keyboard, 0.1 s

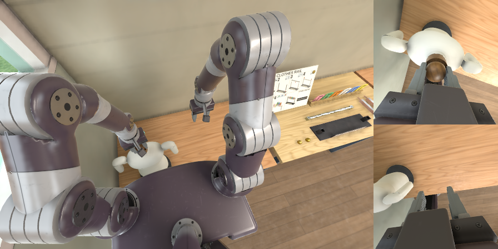R 63 604 387, -1 100 3, 96 0 28, 48. L -211 639 245, 0 100 0, 89 0 45, 40. Base. Camera 1047, 0 87 50, 100 0 0

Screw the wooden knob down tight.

L> e12 x6
